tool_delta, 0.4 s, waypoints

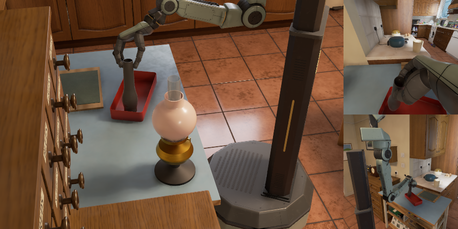R -174 934 1482, -10 82 -57, -99 0 17, 31, tips 19 29 148, 27 81 150, 5 79 150, -16 74 146. Base. Camera 1964, -1 62 78, 100 1 0

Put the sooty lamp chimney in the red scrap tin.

R466500494499493499485t501510498i500494499m501496499
